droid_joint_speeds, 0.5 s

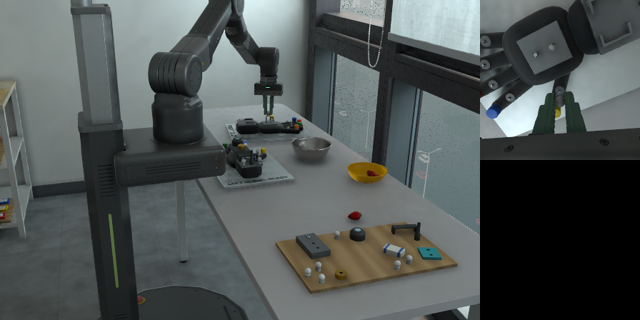R joints -54 74 46 0 60 -8, 517 520 75, 0 0 -100, -88 47 0, 12. Torso joints 525. Base. Camera -165 -1411 637, 26 90 -35, 96 -28 0

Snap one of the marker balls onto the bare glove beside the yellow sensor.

[0.00, 0.09, -0.04, 0.00, -0.05, 0.00, 1.00, 0.000, 0.000, 0.000, 0.000]
